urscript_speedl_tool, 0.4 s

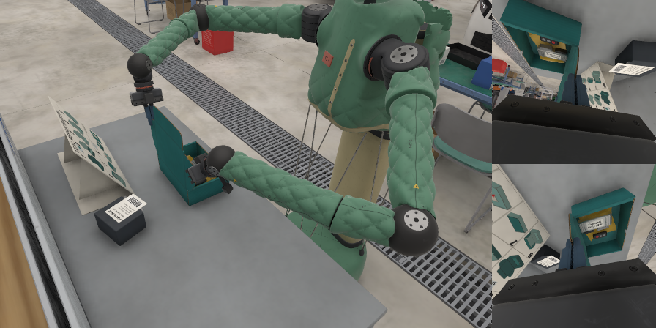R -333 727 1144, 15 94 -30, 87 2 50, 2. L -143 755 876, -48 70 52, -75 -2 -66, 2. Base. Camera 939, 2 63 78, 100 -4 0

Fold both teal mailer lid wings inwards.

speedl(in_tool([-0.006, 0.043, 0.002, 0.37, -0.01, 0.89]), a=5) # right
rq_move(254) # right
speedl(in_tool([-0.005, -0.059, 0.009, -0.73, 0.00, -0.64]), a=5) # left
rq_move(255) # left
set_base([0.000, 0.000, -0.002])
